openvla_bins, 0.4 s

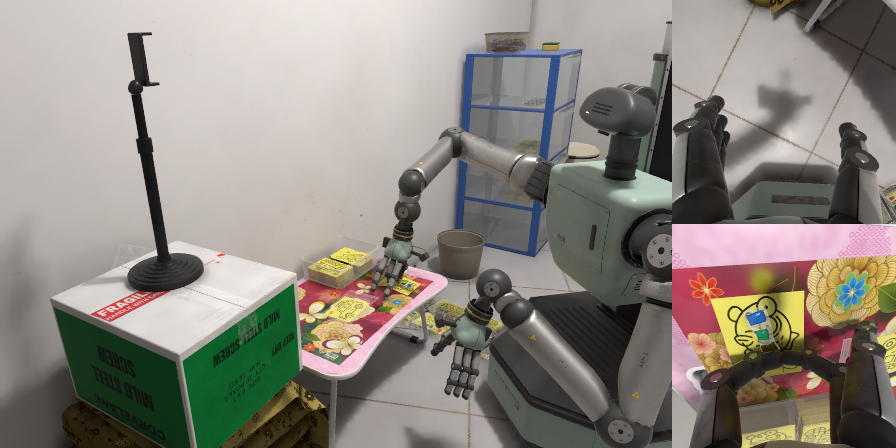R 176 179 1547, -13 94 32, -57 19 -80, 0, tips 0 -9 128, 23 86 142, 0 4 130, -23 82 143. L 260 343 1193, -39 88 28, -15 -36 92, 126, tips 0 76 145, 23 -74 147, 0 -74 147, -23 -74 147. Camera 1021, -3 -93 -37

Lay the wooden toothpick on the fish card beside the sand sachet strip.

128 129 129 128 128 128 0 128 128 128 128 128 128 128 128 128 128 128 128 128 128 128 128 128 128 255 128 128 128 128 128 128 128 128 128 128 128 128
